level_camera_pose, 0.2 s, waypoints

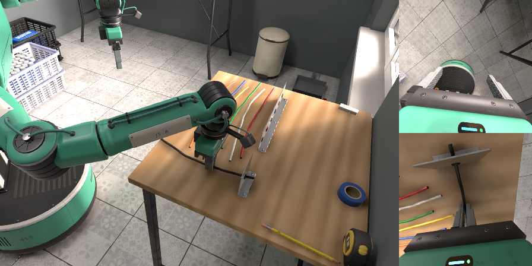R 56 581 509, 1 100 1, -43 1 -90, 5. L -276 521 958, 0 100 0, 34 0 -94, 110. Camera 1341, 3 68 74, 100 -5 0
R514645377501600501457501410005 L431630489500600500534500406110

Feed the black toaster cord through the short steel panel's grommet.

R519643375501600501457501410000 L431630490500600500534500406110
